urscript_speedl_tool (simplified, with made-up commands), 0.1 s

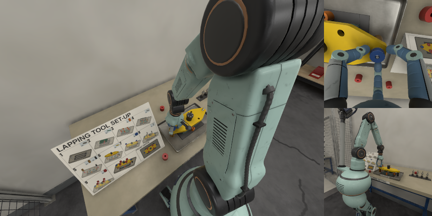R 65 595 349, 0 100 1, -98 0 -21, 39, tips 0 -28 147, 23 14 147, -23 14 147. Base. Camera 694, 0 77 64, 100 0 0

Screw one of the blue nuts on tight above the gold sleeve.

speedl(in_tool([0.000, 0.000, 0.000, 0.01, -0.01, -0.05]), a=5)
rq_move(186)
set_thumb([0.000, 0.000, 0.000])
set_index([0.000, 0.000, 0.000])
set_middle([0.000, 0.000, 0.000])
set_base([0.000, 0.000, 0.00])
